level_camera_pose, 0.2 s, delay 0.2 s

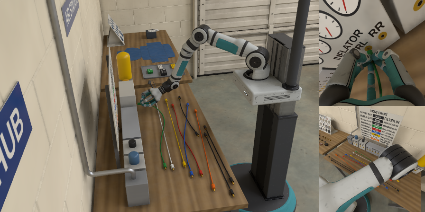R -173 1056 1927, -86 47 -19, 49 87 -8, 6, tips 0 -9 140, 11 -4 142, 9 7 142, -9 7 142, -10 -4 142. Base. Camera 1118, -3 49 87, 100 5 0
R457764732414547481549587492006t500500500i500500500m500500500r500500500l500500500 B500500500

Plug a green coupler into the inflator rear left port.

R456764732414547481549587492014t500516488i471510474m479477473r521477474l529511474
